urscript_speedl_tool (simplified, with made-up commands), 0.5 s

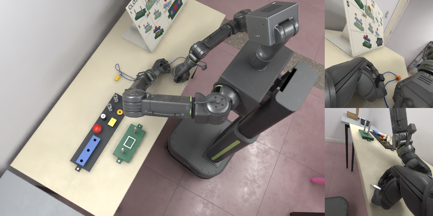R 204 1294 629, 10 94 -33, -95 0 -30, 6, tips 15 26 90, 15 53 91, 6 36 62, -8 34 56, -18 33 50. L 137 1264 705, 89 40 20, 24 -5 -97, 7, tips 15 -24 91, 15 -51 92, 5 -38 52, -9 -36 47, -18 -35 43. Base. Camera 1292, 7 94 35, 100 -8 0

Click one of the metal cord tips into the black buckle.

right: speedl(in_tool([0.000, 0.000, 0.000, 0.00, 0.00, 0.00]), a=5)
right: rq_move(255)
right: set_thumb([0.000, 0.008, 0.000])
right: set_index([0.003, -0.013, 0.000])
right: set_middle([0.000, 0.000, 0.000])
right: set_ring([0.000, 0.000, 0.000])
right: set_little([0.000, 0.000, 0.000])
left: speedl(in_tool([0.000, 0.000, 0.000, 0.00, 0.00, 0.00]), a=5)
left: rq_move(255)
left: set_thumb([0.000, 0.000, 0.000])
left: set_index([0.000, 0.000, 0.000])
left: set_middle([0.000, 0.000, 0.000])
left: set_ring([0.000, 0.000, 0.000])
left: set_little([0.000, 0.000, 0.000])
set_base([0.000, 0.000, 0.000])
